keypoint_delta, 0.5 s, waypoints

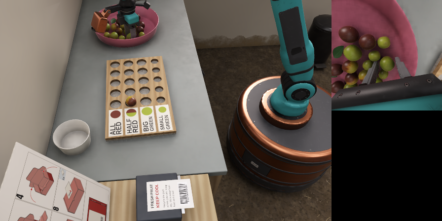R -156 692 1017, 1 100 0, 53 0 -85, 46. Camera 721, 0 77 64, 100 0 0

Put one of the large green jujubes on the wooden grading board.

R501501500502500495496500505
